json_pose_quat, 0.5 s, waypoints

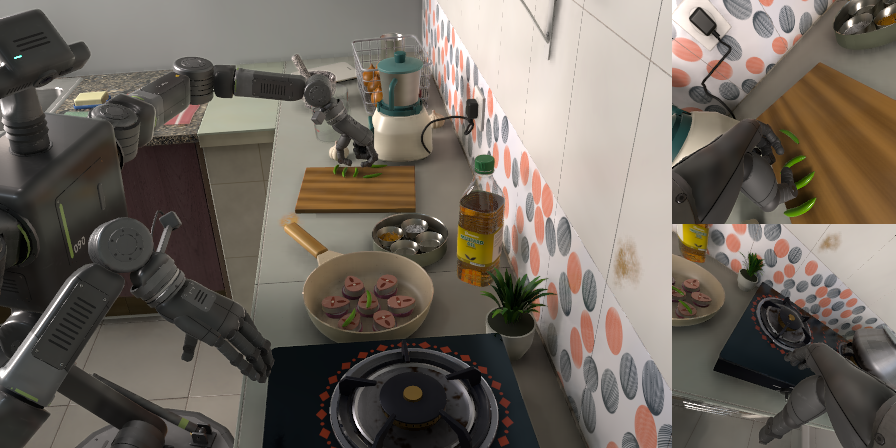R 434 -243 985, 0 0 -100, 100 0 0, 96, tips 15 -12 123, 21 106 124, 4 106 125, -13 107 122, -28 104 102. L 457 616 831, -9 0 -100, -100 -4 9, 10, tips 18 -29 107, 18 -65 107, 6 -44 74, -9 -40 66, -21 -39 60. Base. Camera 763 -859 1631, -21 81 -54, 98 20 -7
{"right": {"position": [0.434, -0.243, 0.985], "rotation": [0.001, -0.707, -0.707, 0.001], "gripper": 0.096, "thumb": [0.015, -0.012, 0.123], "index": [0.021, 0.106, 0.124], "middle": [0.004, 0.106, 0.125], "ring": [-0.013, 0.107, 0.122], "little": [-0.028, 0.104, 0.102]}, "left": {"position": [0.457, 0.616, 0.831], "rotation": [0.032, 0.720, -0.692, -0.030], "gripper": 0.010, "thumb": [0.018, -0.029, 0.107], "index": [0.018, -0.065, 0.107], "middle": [0.006, -0.044, 0.074], "ring": [-0.009, -0.040, 0.066], "little": [-0.021, -0.039, 0.060]}, "base": [0.000, 0.000, 0.000]}

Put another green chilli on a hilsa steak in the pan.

{"right": {"position": [0.434, -0.244, 0.985]}, "left": {"position": [0.457, 0.615, 0.814], "rotation": [0.031, 0.723, -0.689, -0.031], "gripper": 0.003, "thumb": [0.018, -0.034, 0.107], "index": [0.018, -0.058, 0.108], "ring": [-0.009, -0.040, 0.065], "little": [-0.021, -0.039, 0.059]}}
